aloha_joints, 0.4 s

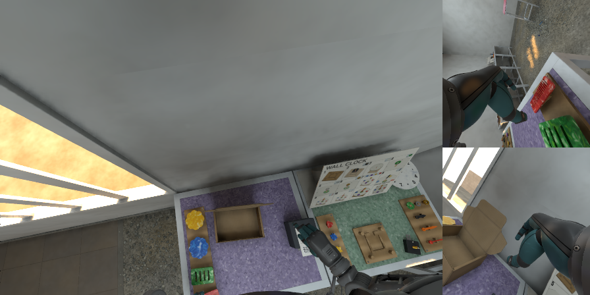R joints -41 76 -59 114 71 65 -39, 122 -281 230, 51 23 -83, 76 33 56, 28, tips 15 17 124, 15 77 125, 6 43 75, -10 40 66. L joints -22 50 -66 99 -97 41 -1, -75 115 91, 9 -71 -70, 99 12 0, 41, tips 14 -9 125, 15 -85 125, 6 -43 74, -10 -41 66. Torso joints 610. Base. Head -11 69. Camera 215 -11 989, 36 -7 -93, -20 -98 0
[-0.382, 0.878, -1.151, 1.726, -1.694, 0.710, -0.015, 0.42, 0.014, -0.009, 0.125, 0.015, -0.085, 0.125, 0.006, -0.043, 0.074, -0.010, -0.041, 0.066, -0.714, 1.321, -1.033, 1.991, 1.231, 1.142, -0.673, 0.29, 0.015, 0.017, 0.124, 0.015, 0.077, 0.125, 0.006, 0.043, 0.075, -0.010, 0.040, 0.066, 0.610, 0.000, 0.000, 0.000, -0.199, 1.200]

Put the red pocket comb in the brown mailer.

[-0.369, 0.806, -1.141, 1.595, -1.627, 0.714, -0.112, 0.42, 0.015, -0.009, 0.125, 0.015, -0.086, 0.125, 0.006, -0.043, 0.075, -0.010, -0.040, 0.066, -0.713, 1.321, -1.033, 1.990, 1.229, 1.141, -0.670, 0.28, 0.015, 0.017, 0.124, 0.015, 0.077, 0.125, 0.006, 0.043, 0.075, -0.010, 0.040, 0.066, 0.610, 0.000, 0.000, 0.000, -0.199, 1.200]
